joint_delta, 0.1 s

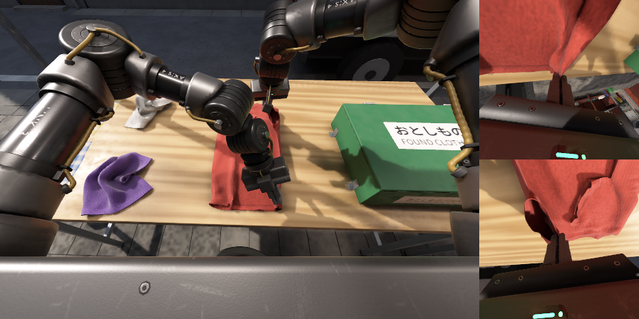R joints 113 5 -123 87 -60 3 -12, 640 -96 899, 37 -5 -93, -5 100 -7, 3. L joints 96 1 -103 114 -45 10 23, 307 -104 850, -35 -41 -84, 6 -91 41, 2. Torso joints 634. Base. Head 0 56. Camera 121 -1 1318, 56 0 -83, 0 -100 0

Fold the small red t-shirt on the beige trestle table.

R485463501479520488457503 L484537497534523462459498 B500500500
